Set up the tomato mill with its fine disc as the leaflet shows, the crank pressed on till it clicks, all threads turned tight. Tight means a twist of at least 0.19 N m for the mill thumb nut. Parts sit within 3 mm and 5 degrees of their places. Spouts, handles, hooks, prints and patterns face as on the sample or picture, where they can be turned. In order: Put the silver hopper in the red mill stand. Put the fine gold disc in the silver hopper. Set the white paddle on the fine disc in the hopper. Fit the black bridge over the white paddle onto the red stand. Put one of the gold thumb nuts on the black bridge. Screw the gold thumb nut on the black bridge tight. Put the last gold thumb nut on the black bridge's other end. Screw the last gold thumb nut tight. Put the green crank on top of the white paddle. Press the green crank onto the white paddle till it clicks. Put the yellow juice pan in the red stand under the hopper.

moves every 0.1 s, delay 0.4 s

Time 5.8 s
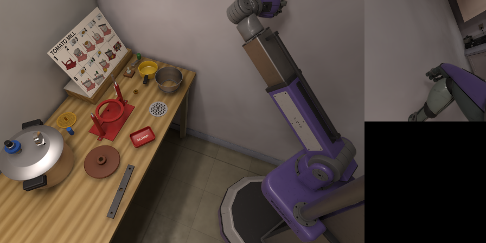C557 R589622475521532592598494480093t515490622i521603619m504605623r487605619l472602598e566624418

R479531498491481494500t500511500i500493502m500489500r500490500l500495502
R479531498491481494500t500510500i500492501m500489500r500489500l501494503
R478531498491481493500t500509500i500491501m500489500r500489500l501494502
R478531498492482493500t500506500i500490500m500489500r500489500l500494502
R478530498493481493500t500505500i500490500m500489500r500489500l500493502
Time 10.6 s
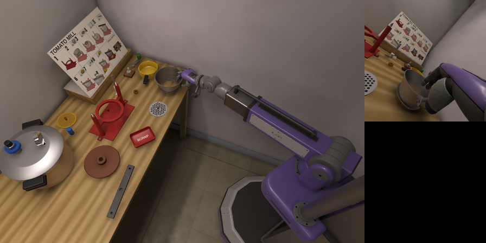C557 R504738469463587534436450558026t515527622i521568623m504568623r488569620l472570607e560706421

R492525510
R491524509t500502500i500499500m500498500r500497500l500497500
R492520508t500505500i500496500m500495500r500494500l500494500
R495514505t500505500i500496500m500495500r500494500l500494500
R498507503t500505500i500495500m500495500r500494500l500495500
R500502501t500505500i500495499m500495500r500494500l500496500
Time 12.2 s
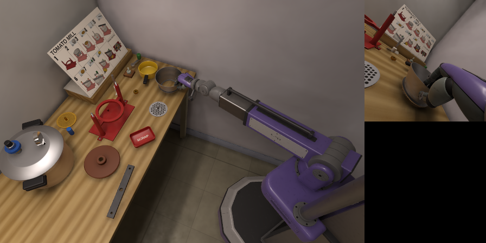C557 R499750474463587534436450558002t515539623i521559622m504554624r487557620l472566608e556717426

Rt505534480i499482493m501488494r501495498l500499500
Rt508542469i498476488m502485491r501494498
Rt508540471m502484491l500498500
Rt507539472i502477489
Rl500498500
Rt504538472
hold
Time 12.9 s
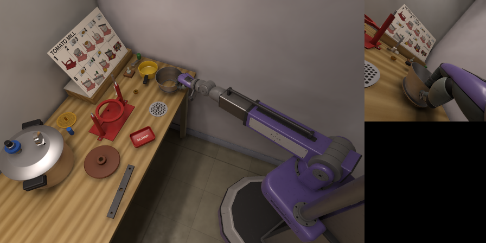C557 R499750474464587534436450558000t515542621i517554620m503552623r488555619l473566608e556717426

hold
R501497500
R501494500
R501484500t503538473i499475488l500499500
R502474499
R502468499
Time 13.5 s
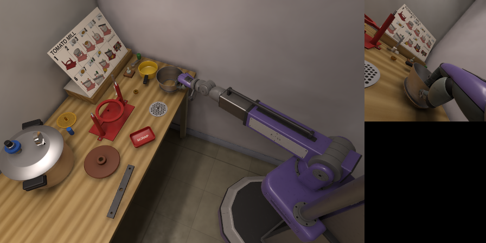C557 R499750474464587534436450558000t517542621i520555621m503552623r488554618l473563608e555717426

R502470499
R501478500t502537474l500499500
R501488500
hold
hold
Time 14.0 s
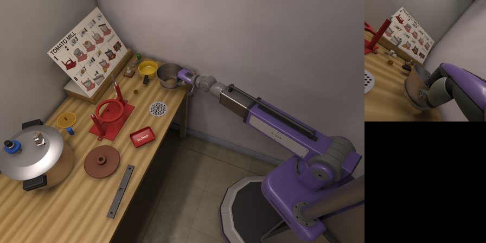C557 R499743474464587533436451559000t517543621i520555621m503551622r488553618l473562608e556710426

R502484499501500501500
R502468499
R502450499
R501441499501500501500
R499436497t501537474l500499500
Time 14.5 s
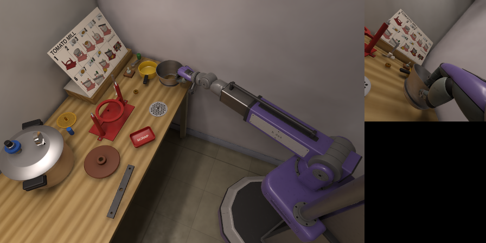C557 R499737474464587533436451559000t517543621i520555621m503551622r488553618l473561608e556706426

R495435494501499501500
R489438490501498501500
R483441485501497501500
R476447478501496501500t500536475i499474487m502485491l500499500
R470453472501496501500
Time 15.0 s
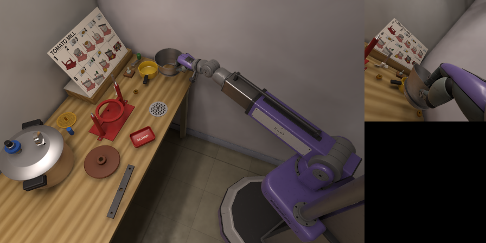C557 R498713473463587534436450558000t517543621i520555621m503551622r488553618l473561608e555688426

R464463468501495501500
R459470464501494501500
R456479462501493501500l500498500
R455483460501493501500
R454488460501493501500
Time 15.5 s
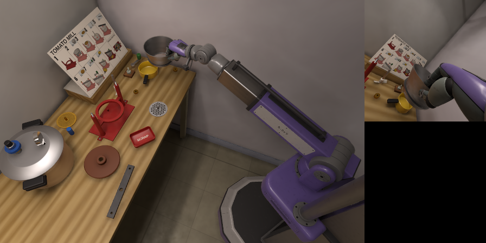C557 R487688464461587532433450555000t517542621i520555621m504551622r488553618l473560608e548666421

R454489460501493501500t499536475l500497500
R454490460501494501500
R454490460501494501500
R454494460501493501500
R455500460501493501500t498536475l501498500
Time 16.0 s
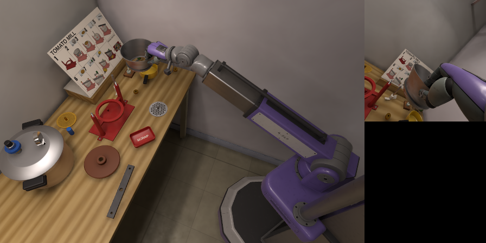C557 R464680446458586529427450547000t517542621i520554621m504551622r488553618l473558608e530658410

R456511461501493501500
R459521464501494501500
R466534470500495501500
R474545477500496501500
R484554485
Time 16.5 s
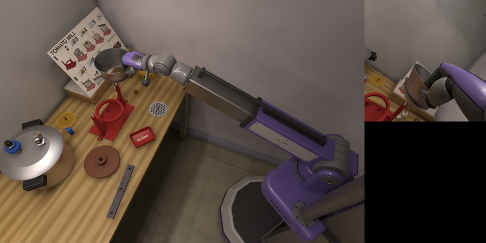C557 R441678428456586525423449538000t517542621i520554621m504551622r488553618l473556607e511655399

R491558491501498501500
R497558495t497536476r500499500
R499555498
R501545500
R502533500
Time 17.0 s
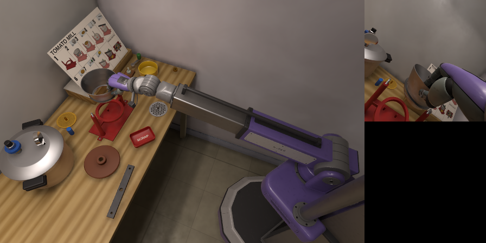C557 R426699416454586522421449533000t517542621i520554621m504551622r488553618l473556607e497671391

R502518500
hold
hold
R502497500500500501500
hold
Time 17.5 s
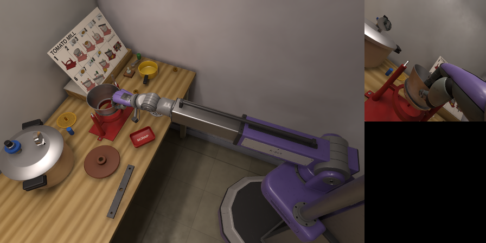C557 R425721415454586522420449532000t517542621i520554621m504551622r488553618l473556607e496692390

hold
hold
hold
hold
R502497499
hold
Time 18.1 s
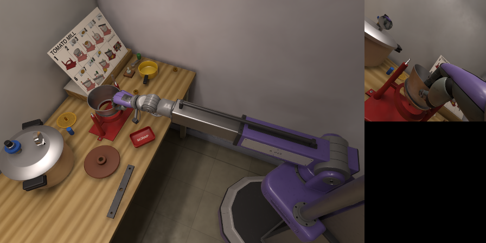C557 R426723415454586522420449533000t517542621i520554621m504551622r488553618l473556607e496694391

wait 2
R501498500
R501500500
R501502500501500500500
R501504500501500499500
R501504499
R501503499
R501503499500500500500
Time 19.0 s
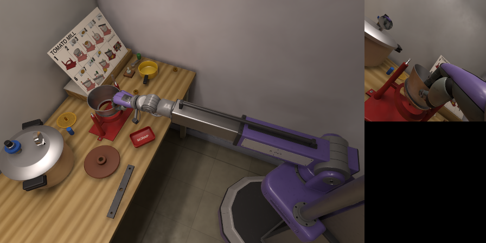C557 R425724415454586522420449533000t517542621i520554621m504551622r488553618l473556607e496694390

R502503500
R502504500
R502504500
R501504500
R501503500
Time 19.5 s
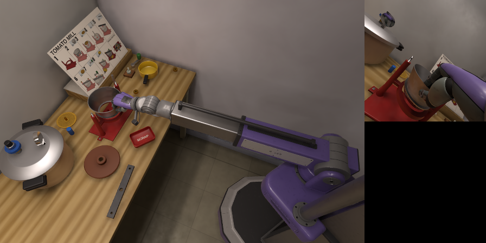C557 R425726415455587522420450532000t517542621i520554621m504551622r488553618l473556607e496696390

R502503499
R502503499
R502504499
R501504500
R502502500
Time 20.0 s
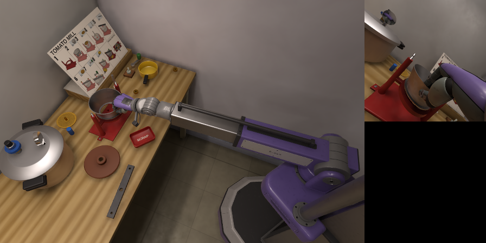C557 R425729415456587522419451532000t517542621i520554621m504551622r488553618l473556607e495699390

R502500500
hold
hold
R501500500500500500500t497519490i500486494m500493496
Rt500499500i501500500m500499500r500499500l499500500
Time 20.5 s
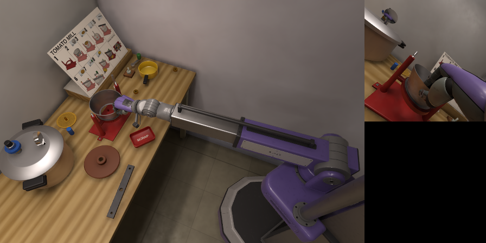C557 R425732415455587522419451532000t517542621i520554621m504551622r488553618l473556607e496701390

Ri499500500m500501500r500501500l500501500
Ri499500500
Rt499500500i499500500m500501500r500502500l500502500
Rt499499500r500502500
Rt499495500i500503501m501505500r500505500l500503500
Rt498491500i500508501m501511499r500509501l499508500
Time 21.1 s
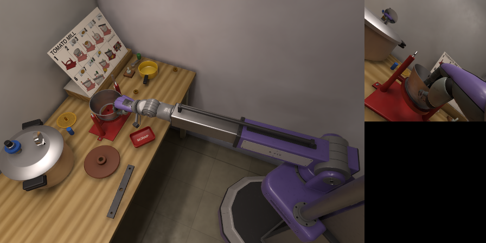C557 R425732415456587522419451532000t518541621i522556621m504552623r488553619l474556607e495701390

Rt498489501i500514501m500513500r500512501l500508500
Ri501509501l500505500
Ri501503500l499506500
Ri500498499
hold
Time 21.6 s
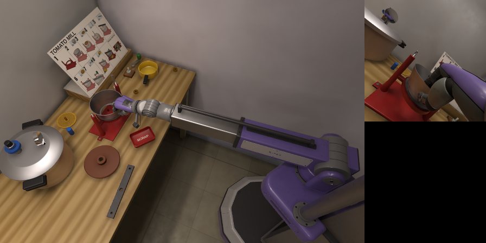C557 R425732415456587522419451532009t516536621i520561622m505558623r488559619l474561608e496701390

Ri500499500
R503495499
R505490498
R511482495500499499500
R517474491
R525471484501495497500
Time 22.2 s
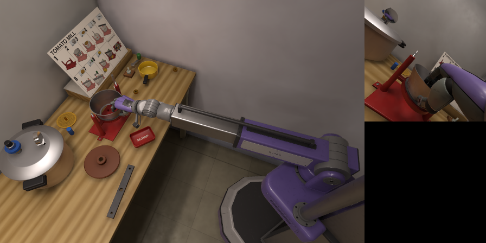C557 R425732415455587522419451532025t515528622i521568623m504567623r488568620l473570608e496701390

R533472477502491494500
R538475472503487492500
R540477469503486491500
R540479468503486491500
R540479467504485491500
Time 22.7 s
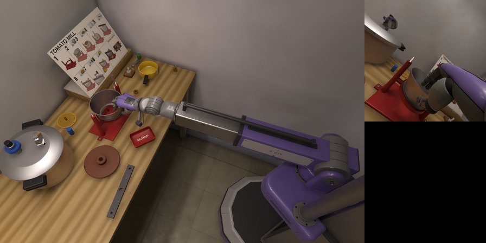C557 R431724412457588521418452530025t515528622i521567623m504567623r488568620l473570608e501694388

R540480468504485491500
R538481470504486491500
R533483474504488492500
R526486479503490494500
R518491486502493496500
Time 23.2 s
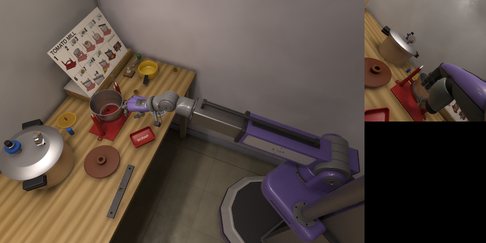C557 R449714397465592518408463509025t515528622i521567623m504567623r488568620l473570608e517680381

hold
R503498498
hold
hold
hold
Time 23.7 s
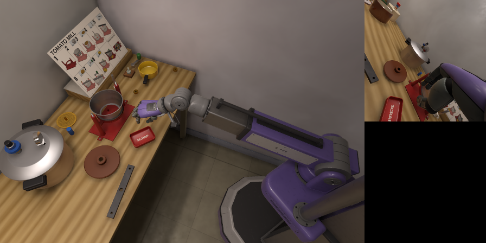C557 R463707385472594517404473489025t515528622i521567623m504567623r488568620l473570608e527671375

hold
R501500501
hold
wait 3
Rt500496501i500506500m500502500
Rt500485502i501517500m500512501r500492497l501495500
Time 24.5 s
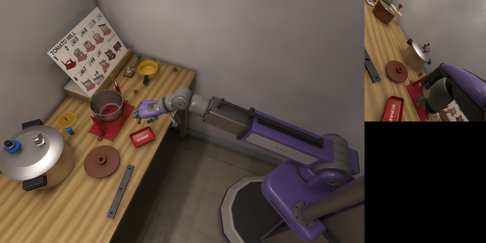C557 R464707385472595517404474489025t515528622i521567623m504567623r488568620l473570608e528671375

Rt500472502i502528498m501525502r501476484l504480494
Rt500470499i503529496m502531500r502471473l508468480
Rt500477498m502525498r503475465l508471467
Rr502487478
Rr501496491l502495486
Rr500499497l502499496
Rr500499497l501499497
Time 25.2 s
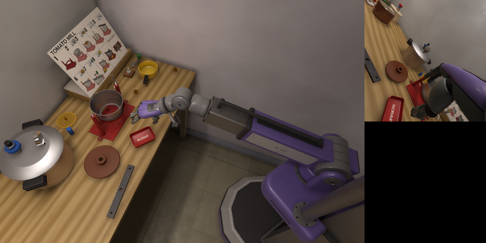C557 R464707385472595517404474489075t515502624i523595622m505591625r489545605l477549601e528671375

B504502500
Rr500499497 B512506500
Rl501500499 B521512500
Rr500500498l501500499 B530516500
Rl501500499 B538520500
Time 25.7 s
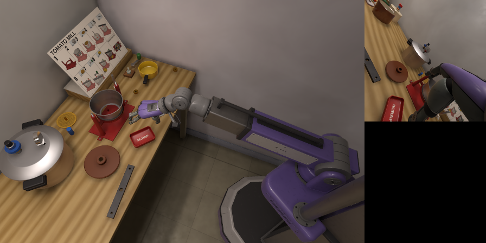C557 R464707385472595517404474489093t515490622i524603619m506605623r491532581l481532574e528671375

B545524501
B551528501
B556530500
B560532500
B563534500
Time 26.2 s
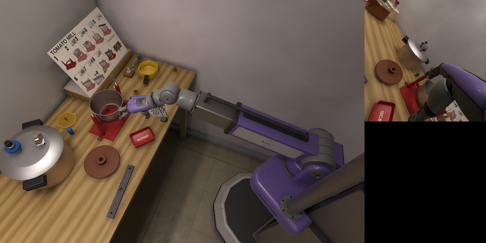C557 R450706392472595517404474489093t515490622i524603619m506605623r491532579l482532571e516671382

B564535501
B564535501
B563534501
B560532500
B556530500
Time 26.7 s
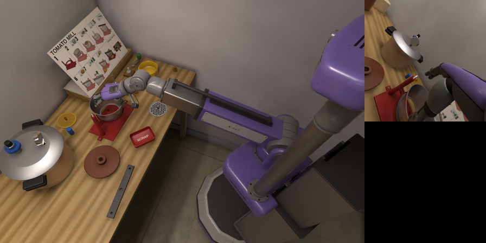C557 R420707409472595517404474488093t515490622i524603619m506605623r491532579l482532571e487671398

B551527500
B545524500
B538520500
B530517500
B522512500
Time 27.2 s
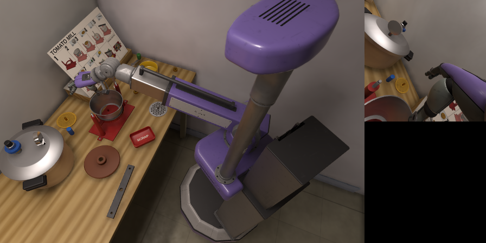C557 R392707424473595517404474488093t515490622i524603619m506605623r491532579l482532571e456671415

B513507500
hold
hold
hold
hold
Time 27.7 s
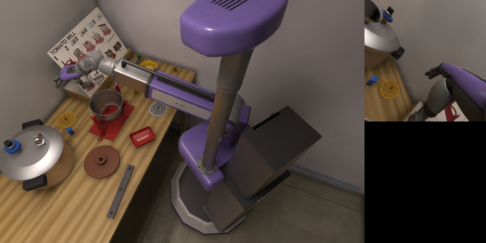C557 R373707435473595517404474488093t515490622i524603619m506605623r491532579l482532571e438671425

hold
hold
hold
R495509497501497499500t500503500i500498501m500496500
R489521494503494497500t500506500i500495502m500493501
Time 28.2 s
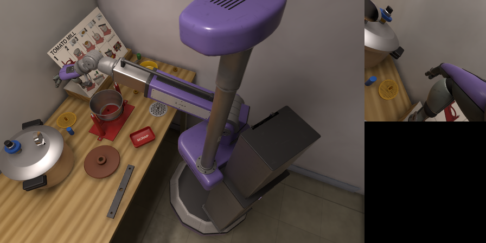C557 R372707435472595517404474488093t515490622i524603619m506605623r491532579l482532571e436671426

R481535490505490495500t500509499i500492502m500490500
R477541488506488494500t500510500i500490503m500489500
R474546487506486493500t500510500i500490502m500489500
R474547486507486493500t500511500i500492501m500489500
R475547486507486494500t500510500i500492501m500489500
R475547486507486495500t500508500i500492500m500489500
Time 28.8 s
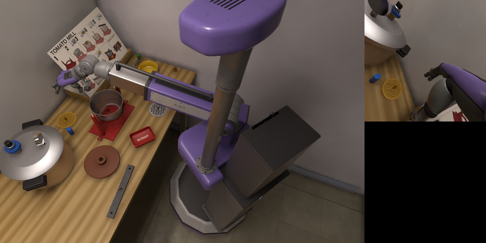C557 R367716432475595519405479478083t515498622i524597621m506596623r491532579l482532571e431675425

R476544487507487495500t500506500i500490500m500489500
R478542487507488496500t500506500i500489500m500489500
R486535491505491497500t500506500i500489500m500495500
R493527495t500507500i500495500m500495500
R498514498501498500500t500507500i500495500
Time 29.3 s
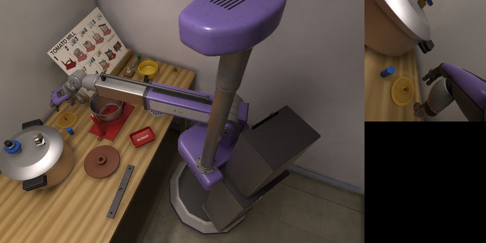C557 R355739426481595525411493455053t515512622i524582623m506578623r491532579l482532571e414691424

R500505499t500508500
R501500500t500503499i499494500m500496499r500499499l501500499
Rt502517495i498489498m500490497r500499496l501500497
Rt500502500i500500499m500501500r500500499l500501500
Ri501504500m500504501
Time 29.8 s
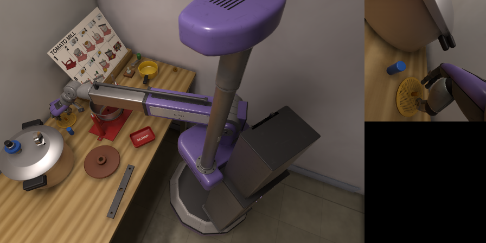C557 R349753423481594529416500446034t515521622i524571623m506569623r491532579l482532571e405703422

hold
R500505502i500502501l501500501
R498516505
R496522508t500504500i500498500m500496500
R496521508t500506500i500495500m500495500
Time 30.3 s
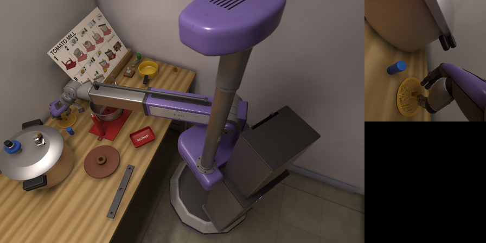C557 R349753423481594529416500446021t515530621i523566622m506566622r491531578l481532570e405704422

R498515505i500494500m500495500
Rt500505500i500494499m500495500
R501500501500500500500t500504500i500494499m500495500
Rt500504500m500495500
Rt500504500i500498500m500495500
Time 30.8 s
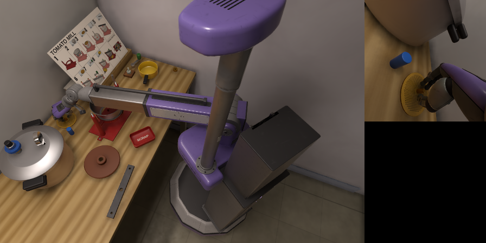C557 R347761426481594529416500446018t515532622i524565623m506564623r491532578l482532571e403710424

R501499500t500504500i500497499m500495500
Rt500500499i499500500m500494500
Rt500506497i499497499m500498498l501500500
Rt501512495i499495499m500496497r500499496l501499497
Rl502499496
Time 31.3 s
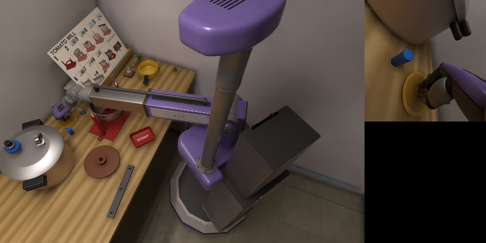C557 R347762426481594529416500446006t515537623i524559622m506557623r491532578l482532571e403711424

Ri499495499r500499496
Rt501509497m499496498r500499496l502500496
Rr500499496l501499496
Rr500499496l501499496
Rr500499496l501500496
R501496500r500499496l501500497
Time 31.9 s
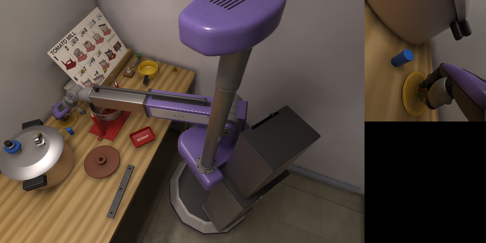C557 R347763426481594529416500446004t515538622i524558622m507556623r491531575l483531567e403712424

R501484500r500499496l501500497
R503469501500502500500i499495499r500499496l500500497
R511454504500506500500
R519446507500512500500t501510496i499494498r500500496l500501499
R525441510500516500500t501512495i499493498m500496498
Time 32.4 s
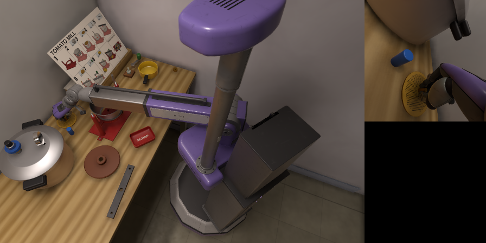C557 R347762426481594529416500446004t515538622i523558622m506555622r492529569l483530560e403711424

R527441511500518500500t501513495i499492498m500495498
R528442511500518500500r500500498l501500500
R528443511501518500500i498491497
R527444511501518500500t502513495m500495498
R526447510501517500500
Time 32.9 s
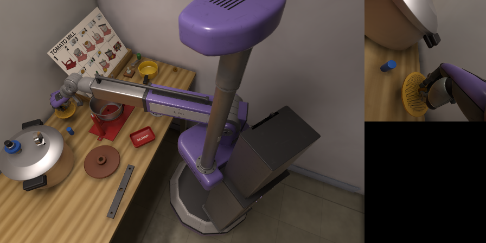C557 R354739429486594531408500460003t515539621i524559622m506555622r492528565l483531557e409694423

R522456508500514499500
R517466506500511499500
R509480504
R504490502
hold
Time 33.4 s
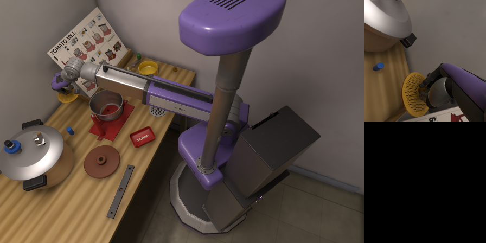C557 R367714434495594534401499488002t515539621i524558622m506554622r492528564l483531556e420672419

hold
hold
B497498500
B487491500
B474481500
B463473500
